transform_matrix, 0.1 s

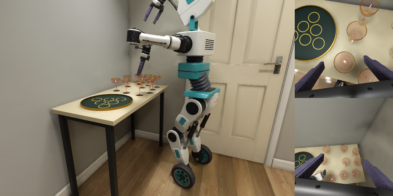R 457 59 1384, 59 7 -80, 7 -100 -4, 128. L 400 268 950, 25 19 -95, 60 -80 0, 128. Base. Camera -517 1230 1114, 63 -73 -28, -76 -65 0
right matrix: 0.804 0.071 0.591 0.457 0.035 -0.997 0.073 0.059 0.594 -0.038 -0.804 1.384; gripper: 0.128
left matrix: 0.759 0.602 0.248 0.400 0.572 -0.798 0.187 0.268 0.311 0.000 -0.950 0.950; gripper: 0.128
base: 0.000 0.000 0.000

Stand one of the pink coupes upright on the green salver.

left matrix: 0.759 0.602 0.249 0.401 0.572 -0.799 0.187 0.269 0.311 0.000 -0.950 0.925; gripper: 0.112
